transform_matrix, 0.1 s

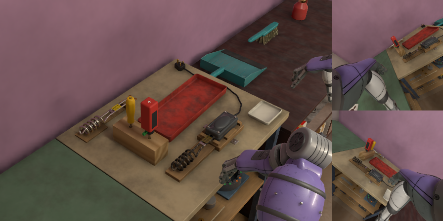R 433 -235 1125, 0 0 -100, 100 0 0, 96, tips 15 -12 123, 21 106 124, 4 106 125, -13 107 122. L 414 214 1131, 0 0 -100, -100 0 0, 96, tips 15 12 123, 21 -106 124, 4 -106 125, -13 -107 122. Base. Camera 198 897 1926, 43 -64 -64, -82 -58 2
right matrix: 0.000 1.000 0.000 0.433 1.000 0.000 0.001 -0.235 0.001 0.000 -1.000 1.125; gripper: 0.096; thumb: 0.015 -0.012 0.123; index: 0.021 0.106 0.124; middle: 0.004 0.106 0.125; ring: -0.013 0.107 0.122
left matrix: -0.001 -1.000 0.002 0.414 -1.000 0.001 -0.002 0.214 0.002 -0.002 -1.000 1.131; gripper: 0.096; thumb: 0.015 0.012 0.123; index: 0.021 -0.106 0.124; middle: 0.004 -0.106 0.125; ring: -0.013 -0.107 0.122
base: 0.000 0.000 0.000

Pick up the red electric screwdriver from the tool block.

right matrix: 0.000 1.000 0.000 0.433 1.000 0.000 0.001 -0.235 0.001 0.000 -1.000 1.126
base: 0.014 0.001 -0.013
